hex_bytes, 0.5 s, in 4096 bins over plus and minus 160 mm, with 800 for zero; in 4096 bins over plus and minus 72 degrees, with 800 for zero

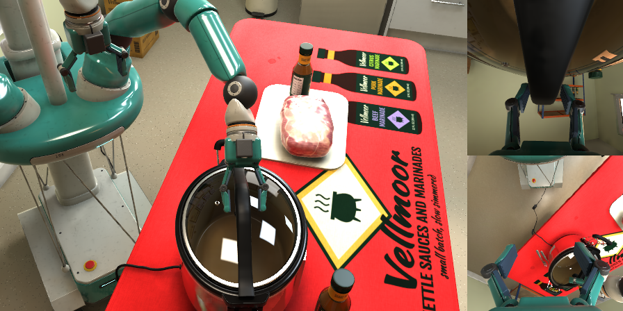R -261 563 775, 0 100 0, 85 0 53, 96. L 42 714 577, 5 58 -82, 100 0 6, 56. Camera 970, 2 70 71, 100 -3 0

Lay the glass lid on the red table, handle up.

8008008008008008000008007FF7FE8047F2809FFA
